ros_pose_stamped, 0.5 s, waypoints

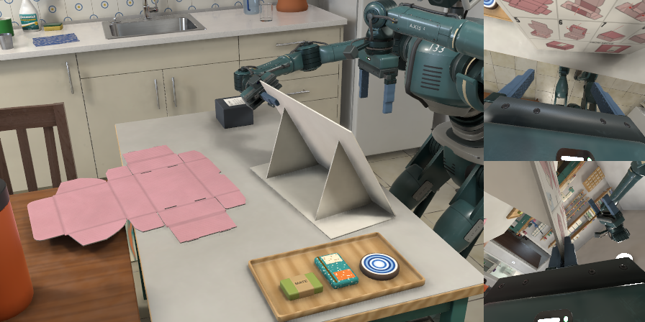R 550 -26 1021, -18 98 -1, -85 -15 50, 3. L 371 191 1067, 0 0 -100, 0 -100 0, 110. Base. Camera 1000 1309 1515, -22 -87 -43, -96 27 -4
right_pose: {position: {x: 0.5504, y: -0.0256, z: 1.0209}, orientation: {x: -0.408, y: 0.582, z: 0.639, w: 0.293}}
right_gripper: {position: 0.0029}
left_pose: {position: {x: 0.3706, y: 0.1908, z: 1.0669}, orientation: {x: 1.000, y: 0.000, z: 0.000, w: 0.000}}
left_gripper: {position: 0.1100}
base: {forward: 0.0000, left: 0.0000, turn_left: 0.000}

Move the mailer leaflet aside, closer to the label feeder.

right_pose: {position: {x: 0.5522, y: -0.0290, z: 1.0438}, orientation: {x: -0.399, y: 0.579, z: 0.645, w: 0.298}}
right_gripper: {position: 0.0005}
left_pose: {position: {x: 0.3707, y: 0.1909, z: 1.0668}, orientation: {x: 1.000, y: 0.000, z: 0.000, w: 0.000}}
base: {forward: 0.0000, left: -0.0001, turn_left: 0.000}
